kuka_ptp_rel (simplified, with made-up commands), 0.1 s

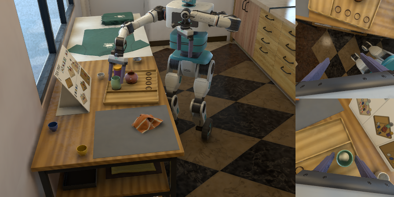R joints 78 31 -72 56 -115 76 29, 693 -288 889, 34 -2 -94, -8 -100 -1, 84. L joints 103 29 -82 106 106 -100 41, 395 91 1035, 0 0 -100, -62 -78 0, 128. Torso joints 344. Base. Camera 2206 705 1872, -76 -38 -53, -43 90 -3

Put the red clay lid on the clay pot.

R: PTP_REL {A1 1.14, A2 0.79, A3 0.38, A4 1.45, A5 0.52, A6 1.63, A7 -0.10}
